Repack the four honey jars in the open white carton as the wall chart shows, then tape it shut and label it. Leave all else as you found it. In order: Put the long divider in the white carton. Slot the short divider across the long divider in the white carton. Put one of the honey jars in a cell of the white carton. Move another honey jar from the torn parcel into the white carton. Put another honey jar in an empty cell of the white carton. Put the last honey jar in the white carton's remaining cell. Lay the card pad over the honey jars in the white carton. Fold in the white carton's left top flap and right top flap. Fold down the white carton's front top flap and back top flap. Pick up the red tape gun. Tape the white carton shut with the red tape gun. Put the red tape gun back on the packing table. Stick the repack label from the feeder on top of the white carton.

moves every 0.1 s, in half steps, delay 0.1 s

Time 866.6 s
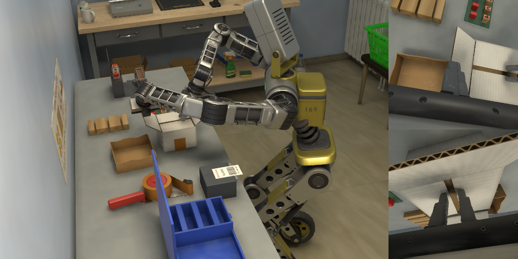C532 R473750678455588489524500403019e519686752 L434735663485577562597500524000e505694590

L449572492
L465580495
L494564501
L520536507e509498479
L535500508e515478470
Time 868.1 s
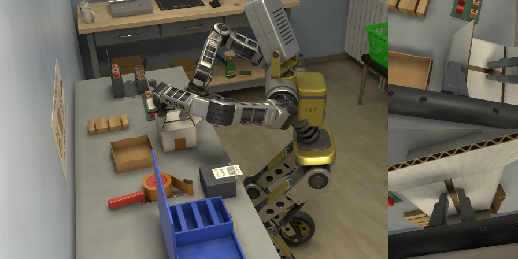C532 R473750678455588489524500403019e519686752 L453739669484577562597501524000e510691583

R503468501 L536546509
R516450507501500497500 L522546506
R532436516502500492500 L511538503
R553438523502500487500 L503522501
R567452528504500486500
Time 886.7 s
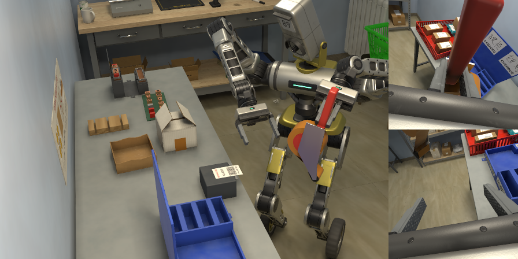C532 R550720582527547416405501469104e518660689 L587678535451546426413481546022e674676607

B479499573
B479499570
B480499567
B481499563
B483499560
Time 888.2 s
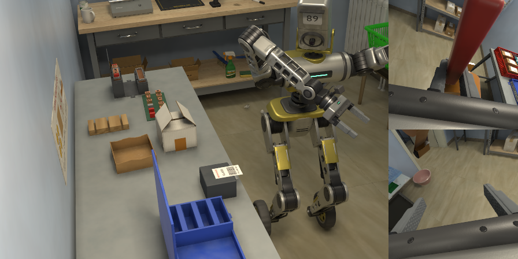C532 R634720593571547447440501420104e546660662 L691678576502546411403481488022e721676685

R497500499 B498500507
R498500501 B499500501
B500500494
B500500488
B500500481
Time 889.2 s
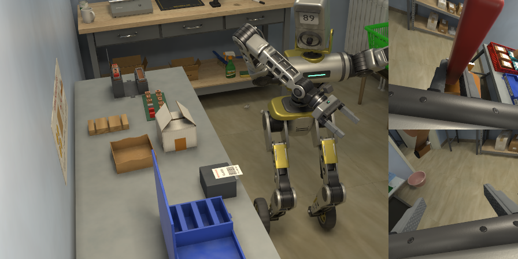C532 R621720593566547441433501426104e539660670 L676678570494546412402481497022e716676676

L498496501 B500500443
R498498501 B500500438
B500500434
B500500430
B500500426
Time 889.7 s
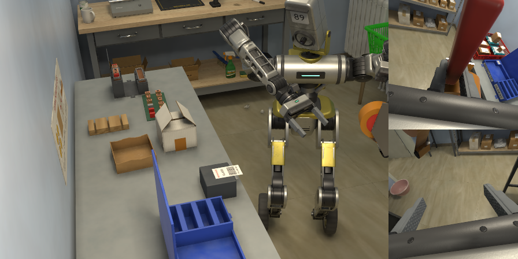C532 R590720595551547428418501443104e528661689 L638678561474546415404481519022e702676655

B500500423
B500500421
B500500420
L499498503 B500500419
B500500418
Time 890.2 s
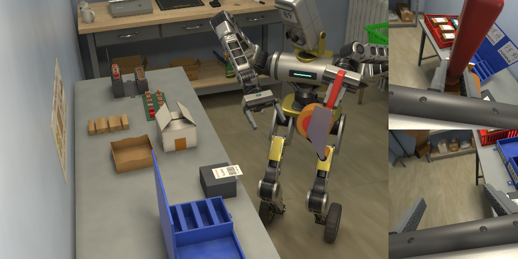C532 R552720609527547416405501470104e520661717 L588678561450546427414481547022e676676633

B500500418
L501496502 B500500419
B500500420
B500500422
B500500425
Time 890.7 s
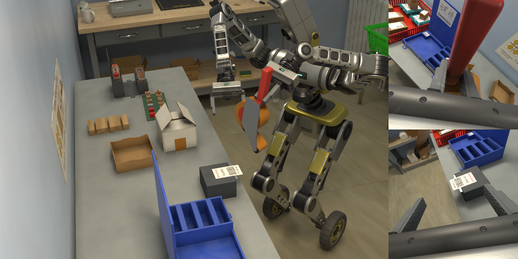C532 R518720635499547412400501501104e521661747 L537678578430546446432481571022e643676619

B500500428
B500500432
B500500436
B500500441
L502498499 B500500446
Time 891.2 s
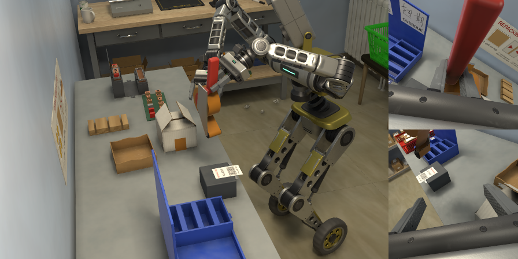C532 R496720665476547415404501528104e530661772 L500678605418546467454481587022e613676615

B500500452
R502500499 L503498498 B500500458
B500500464
B500500470
B500500477
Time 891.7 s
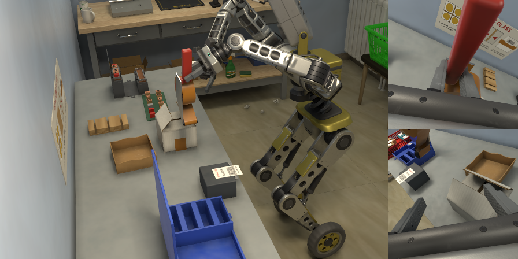C532 R487720687461547421411501545104e539660786 L480678628413546482471481594022e593676617

B500500485
R501500497 L503496498 B500500492
hold
hold
hold
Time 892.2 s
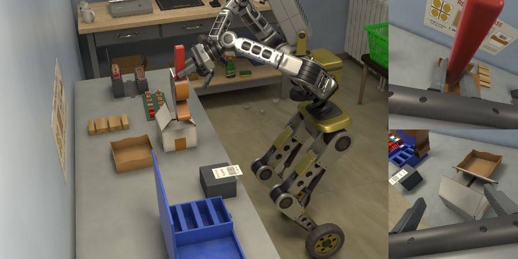C532 R485720693457547423413501550104e543660790 L475678635412546487476481595022e587676618

hold
R493502492
R485504483
R471510470
R460512459
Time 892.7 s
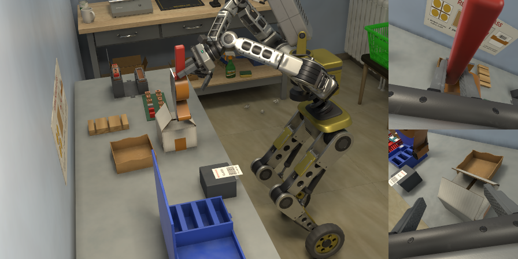C532 R483721691457547423413501550104e541661788 L475678635412546487475481595022e588676618

R453516451500502500500
R452516449501502502500
R453514451
R456514456
R468510468500502500500e485522462
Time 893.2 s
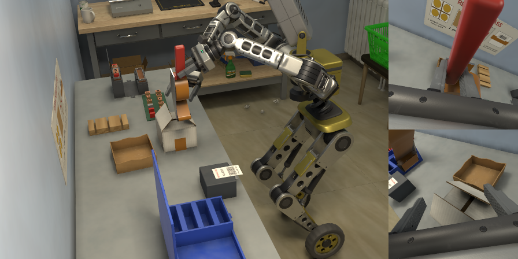C532 R468726676456547424414500550104e530672774 L475678635412546487476481595022e587676618

R481504479e495510471
R492500491
hold
hold
hold
R500528500 L497498515
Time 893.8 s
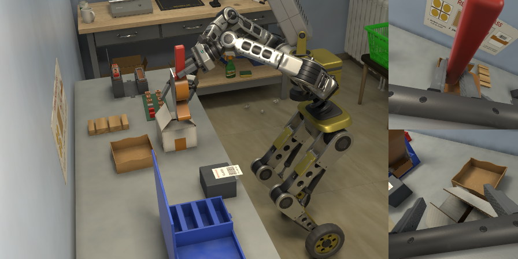C532 R466727673455547424414500551104e529674770 L475678635412546487476481595022e587676618

R500556500498502501500 L492498535
R498564501498508501500 L483498563
R497554499497518502500e501508467 L478496585
R499544498493532504500e514498445 L474496598
R497540499494544506462e520496435 L472498604
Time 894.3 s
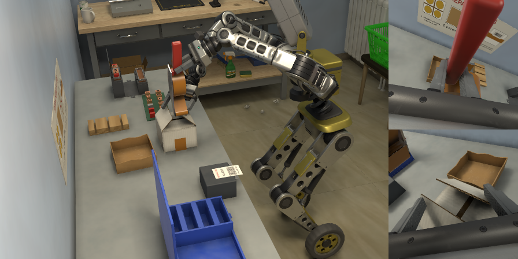C532 R465739673450545426418500557104e527677766 L472678647412546487475481595022e582673625

R496534498497546506500e519504433 L472500604
R499530498496542505500e516512440 L472498604
R503526494498528504500e509516456 L472498604
R505522488500516500500e501518469 L472500604
R504518486e495518484 L472508599
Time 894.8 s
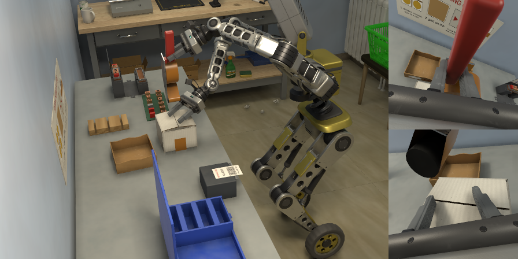C532 R465747672424538448443500582066e531679751 L464678676412546486475481595022e570669644

R504514491e494514494 L474520591
R504512495501500497500e495510496 L480544577
Re496506498 L483564558
L487558538
L492538523
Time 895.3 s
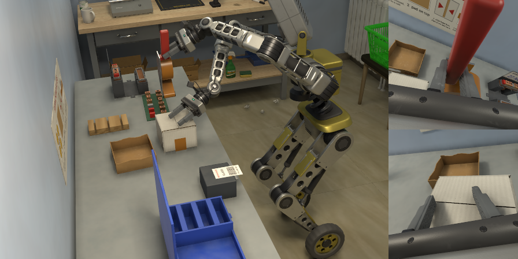C532 R465748670422538451447500585066e530681749 L457687700412546487475481595022e561672662

L499516510
hold
hold
L499498498
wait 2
L497500499
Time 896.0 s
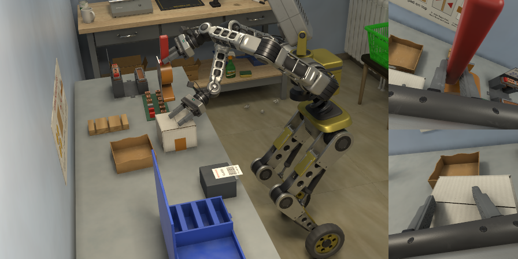C532 R465748670422538451447500585066e530681749 L456693703412546487476481595022e560673664

hold
hold
L499498498
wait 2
L500510500500500500500
L500524500
L498546501497500499500
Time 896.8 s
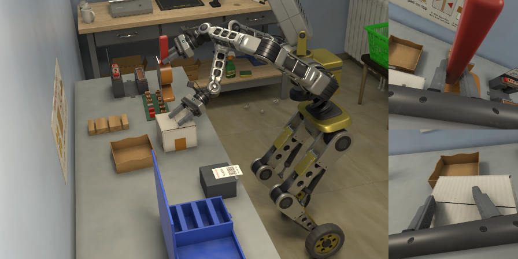C532 R465748670422538451447500585066e530681749 L456694702412546487476481595022e560674664

L498562501495500499500
L499570503495500499500
L500568500497500499500
L503552489497500499500e498506492
L506530478
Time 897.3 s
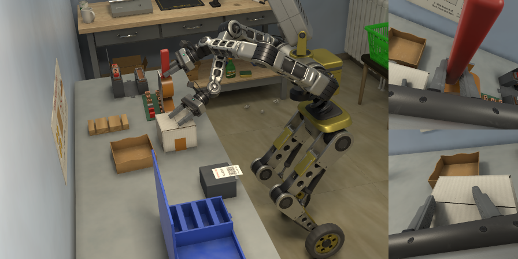C532 R465748670422538451447500585066e530681749 L456710703413546484475485596022e557678663

L507512475497500499500
L504506479495500499500
hold
L500500488492498498500
hold
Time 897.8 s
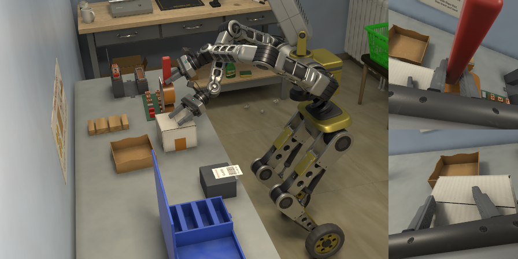C532 R465748671422538451447500585066e530681749 L457715699413546485476486596022e558677659

hold
L499494491
L499486491
L501476490
L501466490
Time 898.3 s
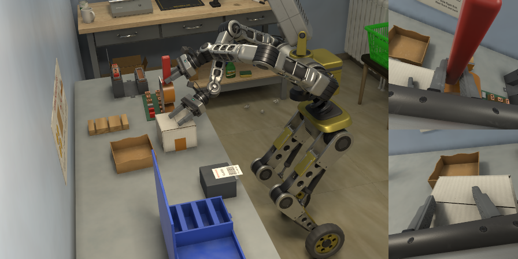C532 R465748670422538451447500585066e530681749 L457713699413547485476486596022e558677659

L500462488
L502462487495498499500
L502468480498498501500
L503474473501498502500
L505480469503498501500
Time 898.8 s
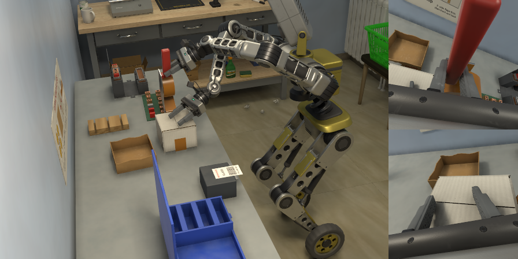C532 R465748670422538451447500585066e530681749 L458705697413547486476483596022e560675658

L508484465503498501500
L508494465504500500500
R501512497 L507500468507500500500
L506502466505498501500
R503510498 L507502468503498501500e513494479
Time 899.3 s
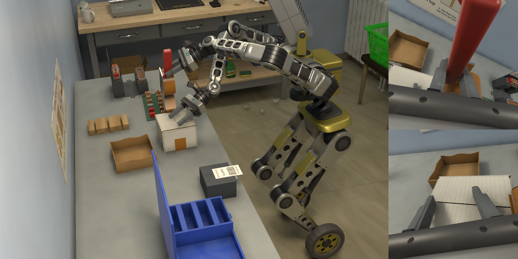C532 R465748670422538451447500585066e530681749 L460701690411545491477473593022e563674649

R504502500 L505504472499500498500
R511494503e498494513 L502508480499500498500
R530492512e490494534
R549492525500500500500e483494547
R553498527e484498544
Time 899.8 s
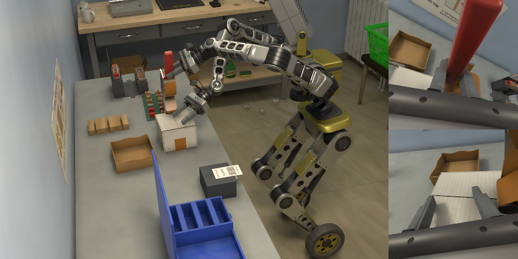C532 R471747673422539451446500584066e529680752 L461701685411545492477471593022e566673644

R545506522e483508535
R528514512e484518521
R508518502e484522509
R500516500
hold
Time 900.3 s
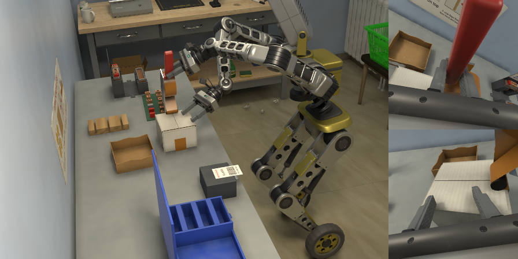C532 R479748676422538450447500585066e525683761 L461701685411545491476471593022e566673644

hold
L499510491501500497500
L503510482503500498500
L508512465507500500500
L510514453508500502500
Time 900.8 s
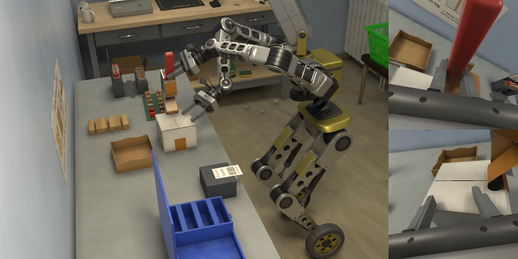C532 R478748677422537450447500585066e525683761 L462701682411545493477468592022e566674642

L511516443510500501500
L512518442509500499500e526510453
L511518440509500499500e528512456
R500516500 L513520439507500500500e528516456
L513520439507500500500
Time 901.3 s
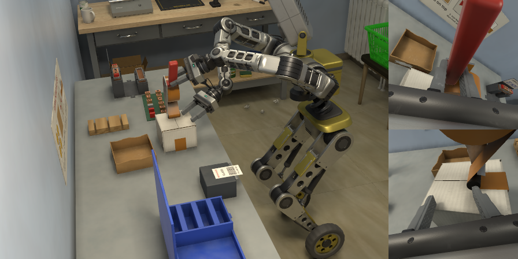C532 R479748677422537450447500585066e525683761 L466702666409542499478455587022e576678626

L513520439507500500500
L511520440509498499500
L510520438507498500500
L511520440507500500500e531520466
L513518439507500500500e531516470
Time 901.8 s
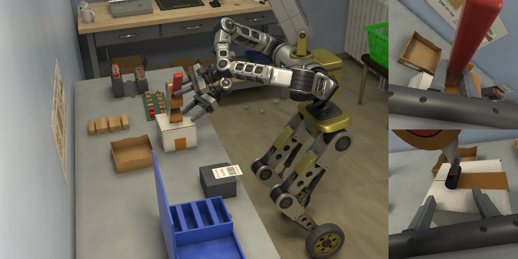C532 R479748677422537450447500584066e525683761 L469704652408539503480445581022e582683616

L513518439507500500500
L511516440507500500500
L511514443507500500500
L509512448508500502500
L507512457510500501500
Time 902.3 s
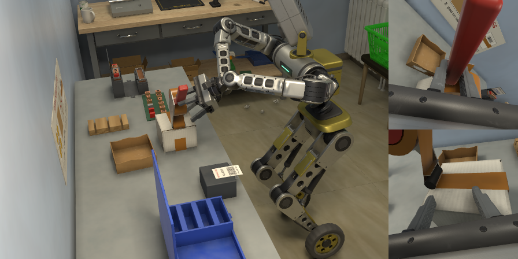C532 R479748677422537450447500585066e525683761 L473707636407536508481435574022e591689608

L507510464511498503500
L506506471512498505500
L507514475512500505500
L504520479512500505500e513514490
L503524485514500504500e509514492
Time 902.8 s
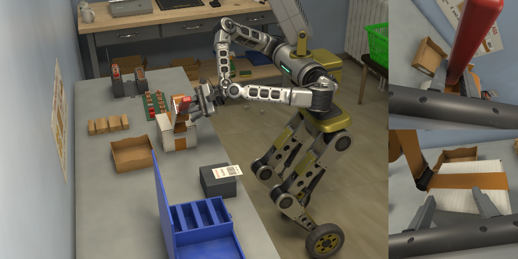C532 R478748676422537450447500585066e525683761 L476712627406532511483428567022e597695604

L501524490518500503500e509518492
L500528493522502506500e507522492
L501530497519502505500
L500532504516502504500
L499532510
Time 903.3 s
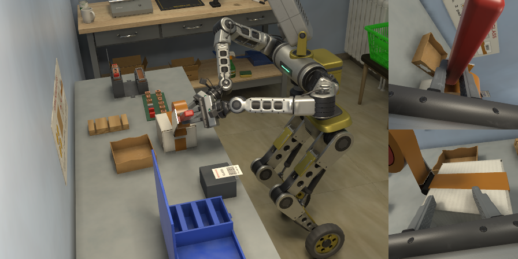C532 R478748676422537450447500585066e525683761 L476721624405528514485420558022e599701601

L497532511
L497524511
L497514511
L496502514504502502500
L497492518500502500500
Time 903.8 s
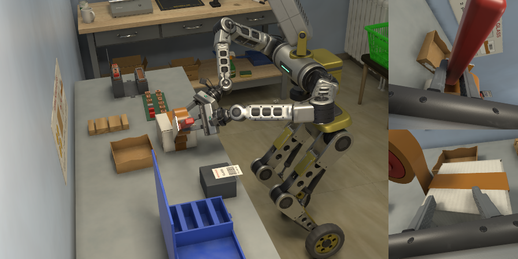C532 R478748676422537450447500585066e525683761 L476727624405528514485420558022e598705601

L495484524495502499500
L493478527487502498500e484480509
L492478530484502496500e484474512
L492478530484500496500e482476513
L493480527485500497500
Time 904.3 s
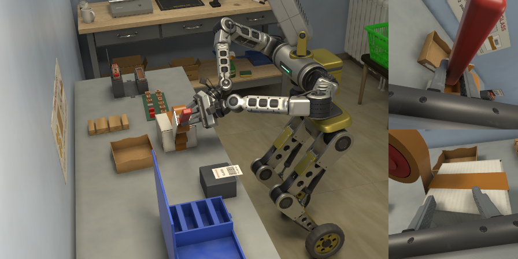C532 R478748677421537450447500585066e525683761 L475723629407534510482430569022e596701602

L492482526485502497500
L492484526485502497500
L493486520487500498500
L500490496
L507492468504500502500
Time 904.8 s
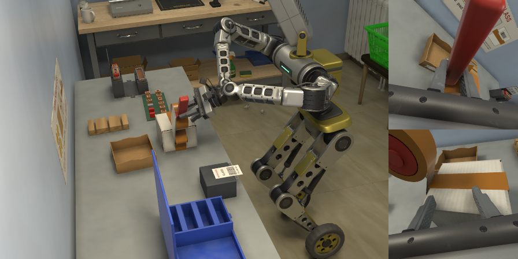C532 R478748677421537450447500585066e525683761 L474719635408539504480443580022e591695606

L508496463506500503500
L506498474
L502498487503500501500
hold
hold
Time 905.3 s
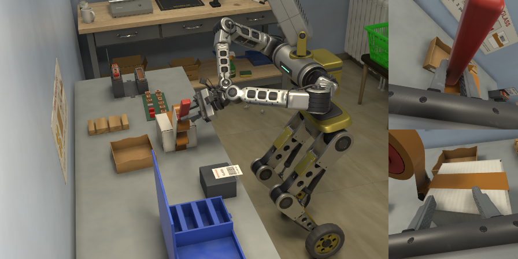C532 R478748676422537450447500585066e525683761 L475718628408538505480441578022e595697604

hold
R504510502 L498484501
R506500503e496502509 L499468503e501480506
R510482506e496498521 L504444502502500499500
R511462515502500499460 L513432506502500492500
R507454540500500500460 L543440526506504471500
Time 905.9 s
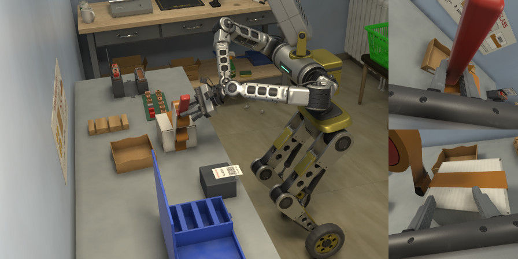C532 R480745678422539451446500584066e525681765 L475710629408540505479442578022e595691606

R497458567500500500460e497484583 L574462547509510451500
R489462589500500500474e498494608 L593486561510512441500
R486466603e503506625 L603504565510510438500
R484466609e513516634 L605514566509510437500
R483466610e525522631 L606516563508512435500
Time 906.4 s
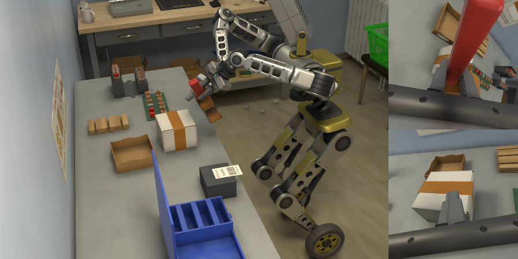C532 R479735697422539451446500584000e525680788 L495704641435574516462450578022e597682610

R483468610e535534628 L600528557507510433500
R483466610e542548624 L595542551506510434500
R483466610e553548615 L587562547505508432500
R483466610e561550601 L581574541505508432500
R482468608e564558590 L574580536504508435500
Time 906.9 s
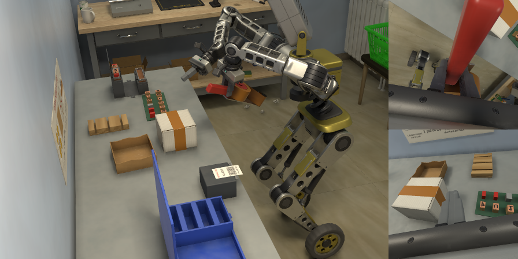C532 R474725727422539451446500584000e536690823 L522713657492597524447475581022e591678615

R482466608e565560576 L565576532504508440500
R484468604 L548558523503506454500
R486470596 L529536513502504471500
R490478571 L515516505501502486500
R493486543
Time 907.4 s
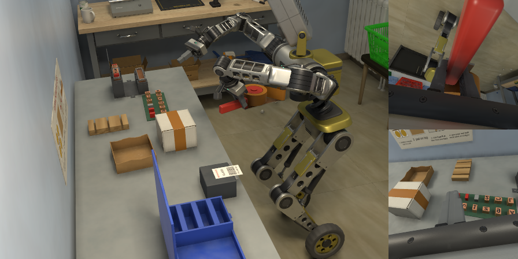C532 R470716756422539450446500584000e553705842 L537730664537589525446498584022e581683618

R496492521 L500498500
hold
R500502500
L500498500502500496500
hold
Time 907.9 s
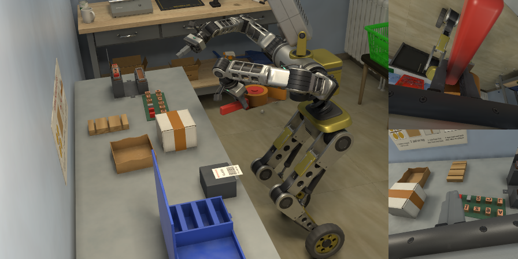C532 R469714762422539451446500584000e556708844 L537731664539589525446500584022e580683618

hold
hold
hold
L503498501
L504498502
hold
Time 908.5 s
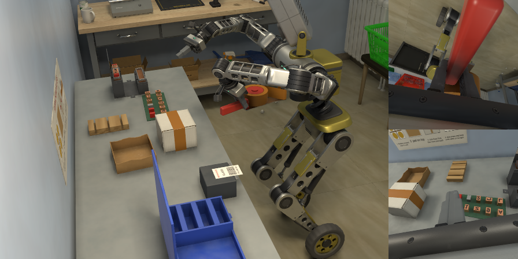C532 R469715762422539451446500584000e556708844 L538731665540588525446500584022e580683618

hold
L500496500
hold
B501500502
B503500508
B506500516
B510500524
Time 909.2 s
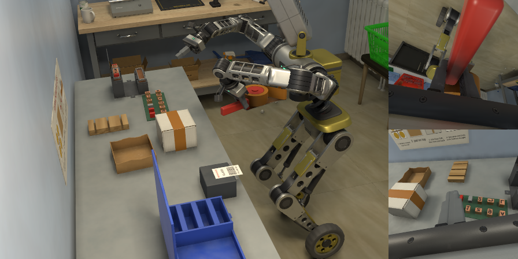C532 R468715759423539449445500584000e554708844 L538731663539588526445500584022e581683617

R499500498 B513500532
B516501540
L502498499 B519501548
R501500497 B521501554
B523501560
